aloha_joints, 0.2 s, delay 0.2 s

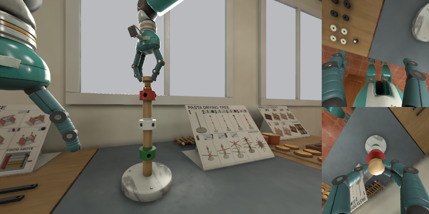R joints 143 45 -135 62 -31 88 171, 528 -197 357, 0 0 -100, 86 51 0, 29, tips 0 -23 145, 12 23 146, -12 23 146. L joints 101 47 -70 102 -78 93 -13, 418 63 193, 0 0 -100, 0 -100 0, 126, tips 0 75 145, 12 -74 147, -12 -74 147. Torso joints 485. Base. Head -31 0. Camera 186 -46 255, 86 -51 0, -51 -86 0
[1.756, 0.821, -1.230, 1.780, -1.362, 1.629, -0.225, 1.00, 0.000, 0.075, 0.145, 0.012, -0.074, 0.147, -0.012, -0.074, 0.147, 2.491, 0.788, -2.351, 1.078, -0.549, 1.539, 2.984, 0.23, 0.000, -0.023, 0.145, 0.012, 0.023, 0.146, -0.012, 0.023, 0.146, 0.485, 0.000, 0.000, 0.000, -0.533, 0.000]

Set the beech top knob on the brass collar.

[1.753, 0.819, -1.232, 1.778, -1.362, 1.628, -0.226, 1.00, 0.000, 0.075, 0.145, 0.012, -0.074, 0.147, -0.012, -0.074, 0.147, 2.473, 0.799, -2.308, 1.083, -0.589, 1.550, 2.807, 0.29, 0.000, -0.028, 0.145, 0.012, 0.028, 0.147, -0.012, 0.028, 0.147, 0.485, 0.000, 0.000, 0.000, -0.533, 0.000]
